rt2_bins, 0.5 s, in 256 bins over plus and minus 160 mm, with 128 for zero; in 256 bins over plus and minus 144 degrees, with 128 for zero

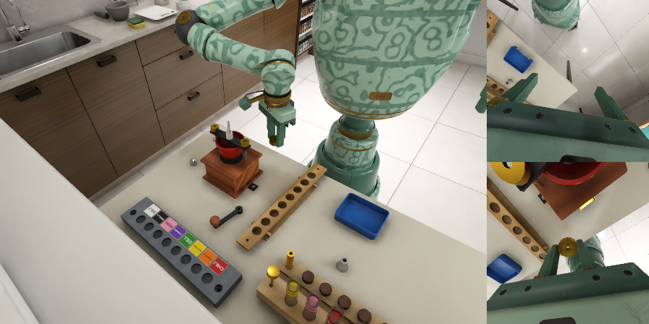R 264 -285 116, 0 1 -100, -82 -57 -1, 34. L 363 181 308, 0 1 -100, 0 100 1, 110. Base. Camera 917 -271 654, -71 -12 -70, -13 99 -4

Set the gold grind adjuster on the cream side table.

0 126 133 58 128 128 100 255 128 128 128 128 128 128 0 128 128 128
